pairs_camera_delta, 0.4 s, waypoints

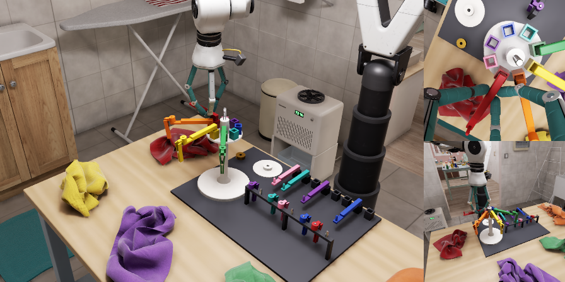R -11 -78 1203, -2 80 60, -75 39 -54, 10, tips 0 -14 199, 7 6 198, -8 6 198. Base. Camera 803, 0 -84 -54

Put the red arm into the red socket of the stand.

position x=-2 y=-6 z=-1 grip=-1 thumb thumb_x=+0 thumb_y=-1 thumb_z=+0 index index_x=+1 index_y=+0 index_z=+0 middle middle_x=-1 middle_y=+0 middle_z=+0 | base forward=+0 left=+0 turn_left=+0.0
